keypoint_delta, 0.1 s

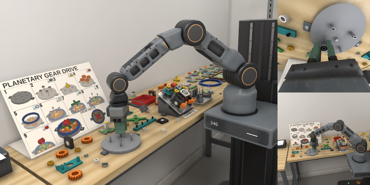R -98 437 951, -1 100 0, -18 0 -98, 21. Base. Camera 482, -2 29 96, 100 7 0

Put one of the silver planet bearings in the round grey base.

R499503500500501489504501511 B500500500
